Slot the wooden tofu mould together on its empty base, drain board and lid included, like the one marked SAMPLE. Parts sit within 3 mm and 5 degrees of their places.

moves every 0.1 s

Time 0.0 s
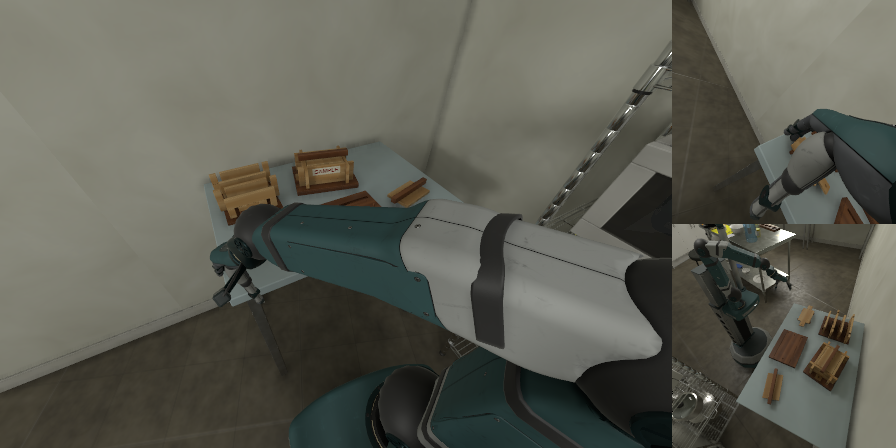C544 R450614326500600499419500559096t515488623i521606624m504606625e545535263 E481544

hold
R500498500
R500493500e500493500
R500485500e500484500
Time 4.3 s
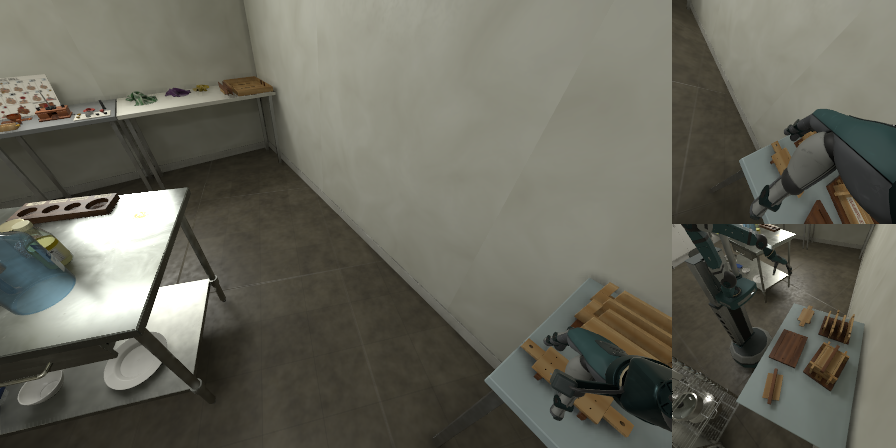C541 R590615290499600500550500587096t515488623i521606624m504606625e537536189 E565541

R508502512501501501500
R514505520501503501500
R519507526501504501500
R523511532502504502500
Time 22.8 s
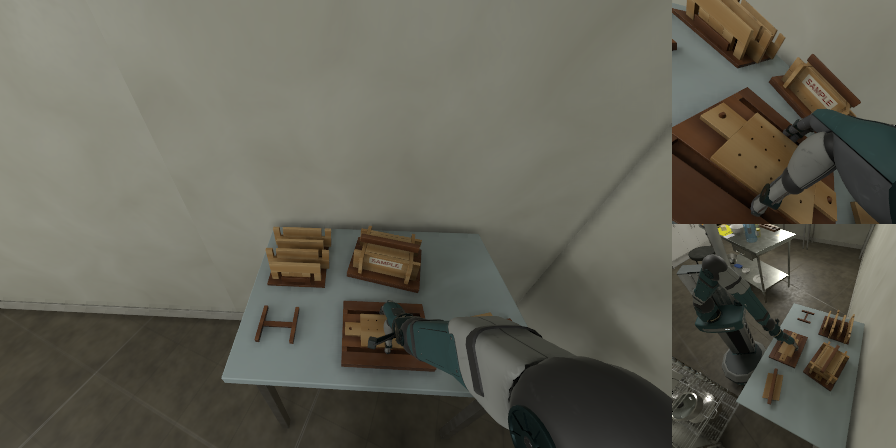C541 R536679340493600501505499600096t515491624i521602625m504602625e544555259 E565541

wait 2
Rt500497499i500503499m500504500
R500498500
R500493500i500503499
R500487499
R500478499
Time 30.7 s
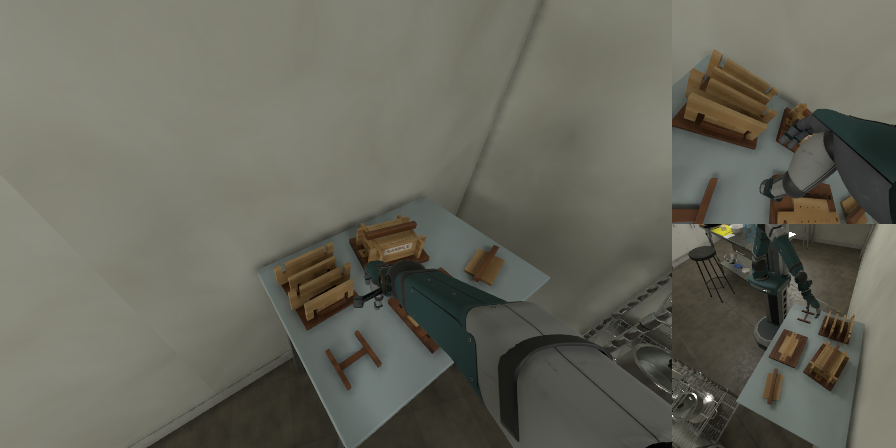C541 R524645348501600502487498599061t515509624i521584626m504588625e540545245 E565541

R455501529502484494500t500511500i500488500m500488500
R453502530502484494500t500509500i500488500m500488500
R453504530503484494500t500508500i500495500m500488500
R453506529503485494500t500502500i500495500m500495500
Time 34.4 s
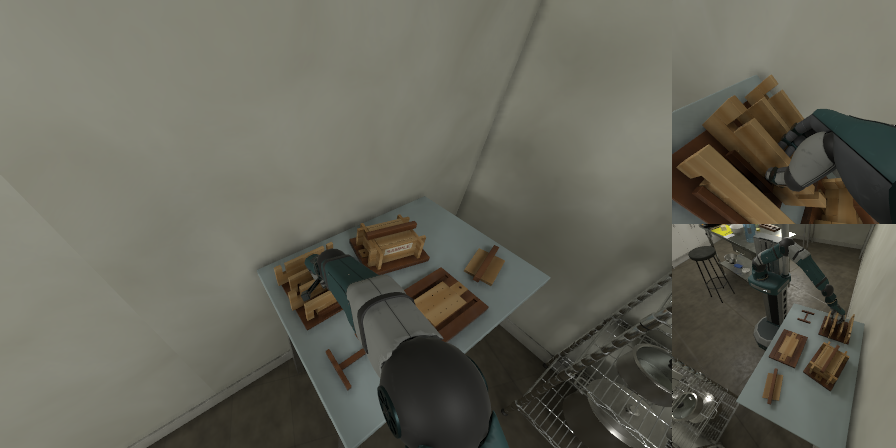C541 R487665373515598511447499585026t515526625i521567625m504568625e523572271 E565541

Rt500506500i500496500m500495500
Rt500505500i500496500m500495500
Rt500505500i500496500m500495500
Rt500505500i500496500m500495500
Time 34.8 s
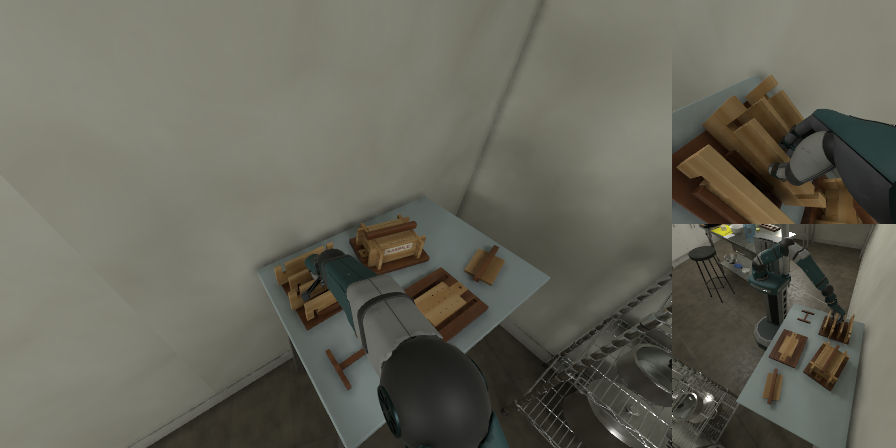C541 R487665373515598511447499585013t515534625i521562625m504561625e523572271 E565541

Rt500505500i500496500m500495500
Rt500500499i500496500m500499500
Rt500502499i501500500
Rt500509497i500497498m500498498
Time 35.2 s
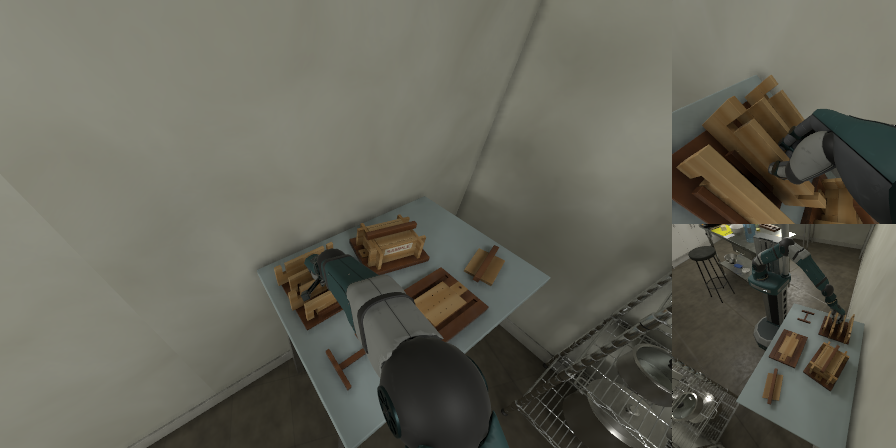C541 R487665373515598511447499585010t515534625i521559626m504559626e523572271 E565541

Rt501516495i500493497m500495498
Rt502519493i499490496m500494497
Rt502517494m500493498
hold
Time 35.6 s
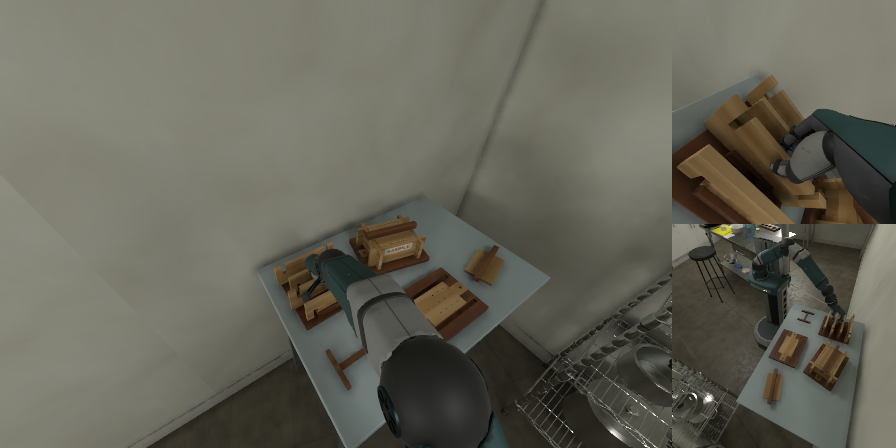C541 R488665373515598511447499585007t515537624i521559625m504559625e523572271 E565541

hold
R500495500m501494497
R500489500
R500485499
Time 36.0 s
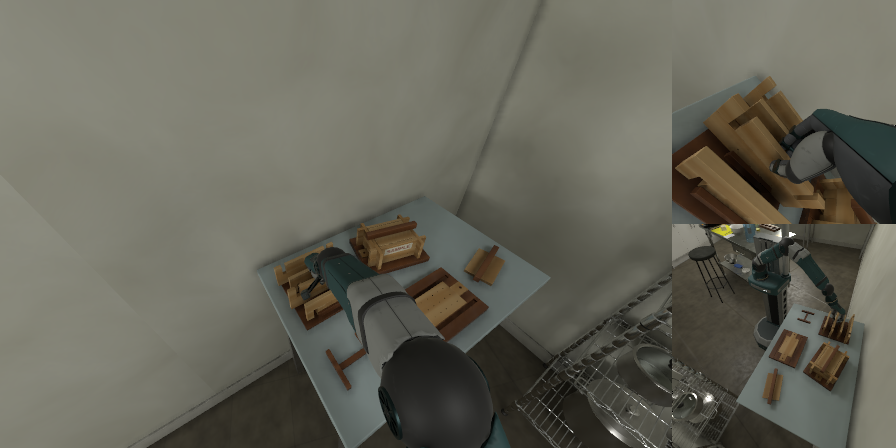C541 R487664373515598511447499585007t515537624i521559625m504559625e523571270 E565541

R500483499
R500478500
R500472500
R500466500
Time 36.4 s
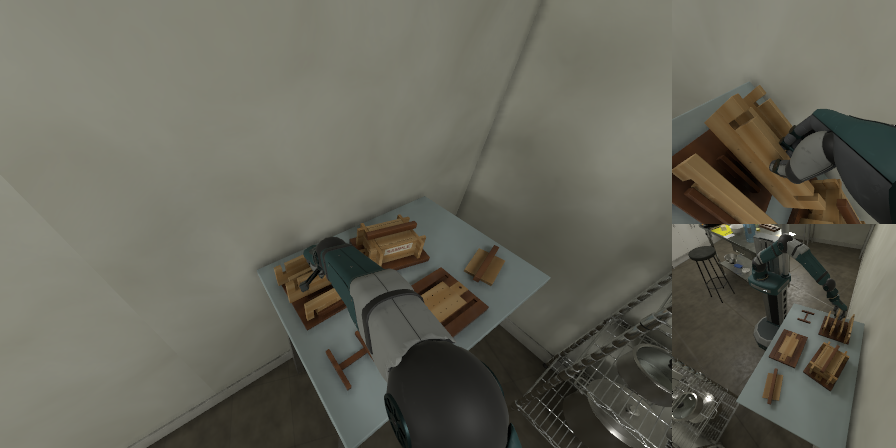C541 R487656373515598511447499585007t516537624i521559625m504559625e524567268 E565541

R500461500
R500461500
R501466499
R501472499
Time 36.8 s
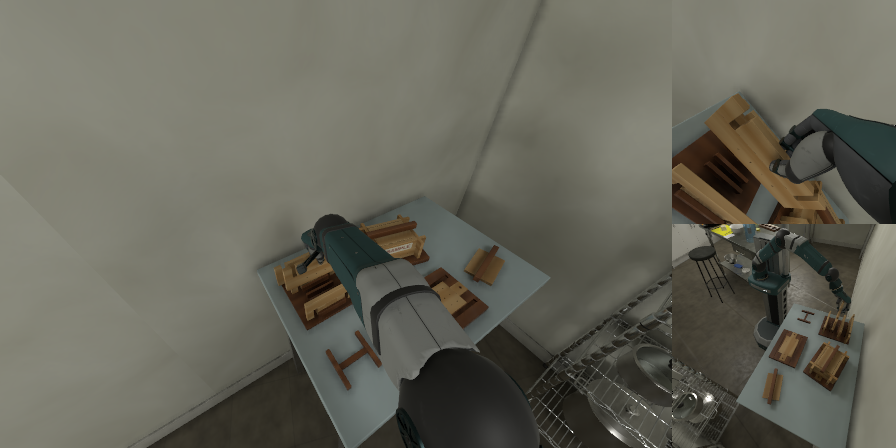C541 R487640373515598511447499585007t516537624i521559625m504559625e525562264 E565541

R500479499
R500484500
R500490500
hold
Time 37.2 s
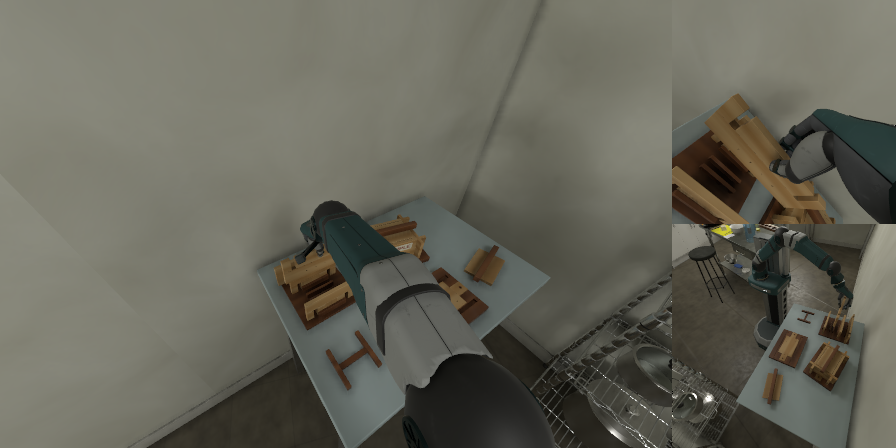C541 R487631373515598511447499585007t516537624i521559625m504559625e526561262 E565541

R500498500
hold
hold
hold
B502500500
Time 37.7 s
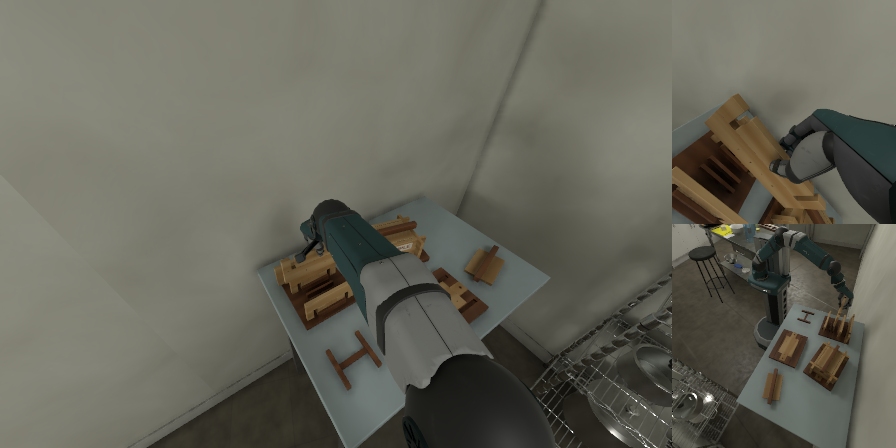C541 R487631373515598511447499585007t516537624i521559625m504559625e526561262 E565541

B510500499
R501500500 B521500497
B532500495
B542500493
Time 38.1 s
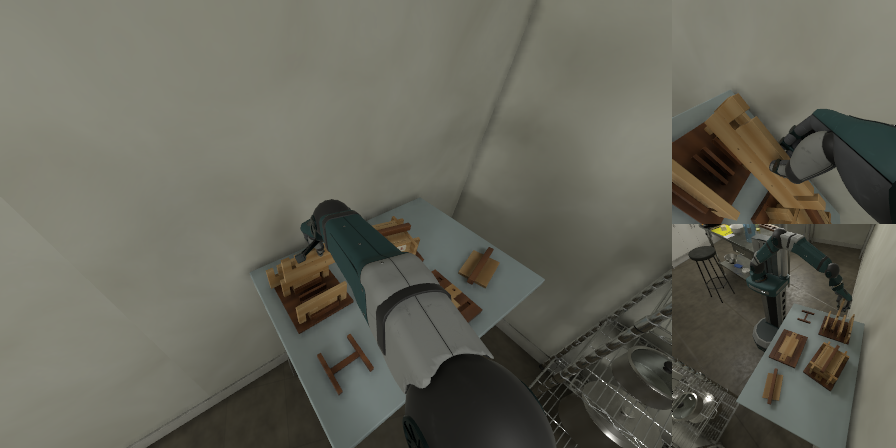C541 R488631373515598511447499585007t516537624i521559625m504559625e526561263 E565541

B550500492
B557499491
B562499490
B566499491
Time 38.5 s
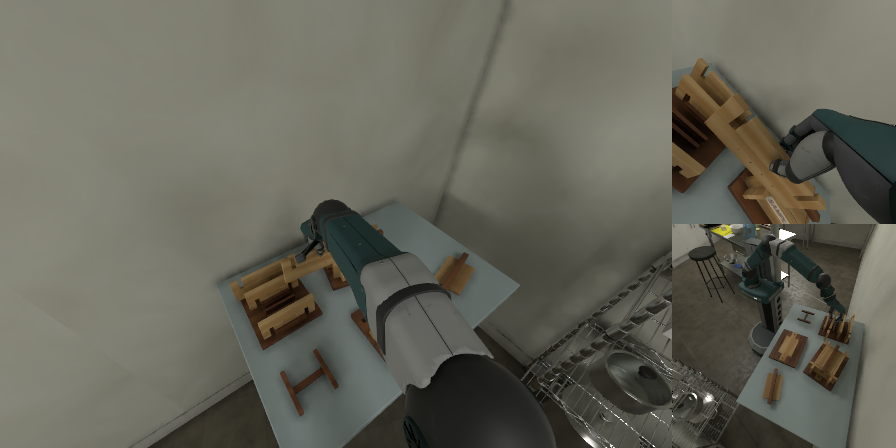C541 R488631373515598511447499585007t516537624i521559625m504559625e526561263 E565541

B567499491
B565499491
B563499492
B558500493
